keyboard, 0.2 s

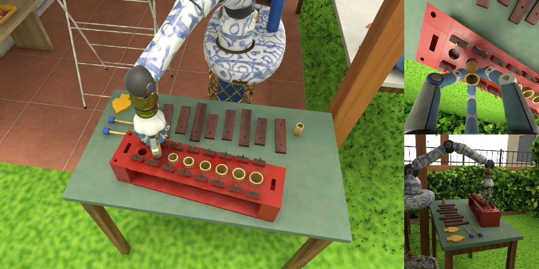R -146 712 512, 0 100 0, 96 0 -28, 25, tips 0 -20 146, 18 10 146, -18 11 146. Base. Camera 901, 0 79 61, 100 0 0

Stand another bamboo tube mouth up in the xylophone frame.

> f2 w1 x15
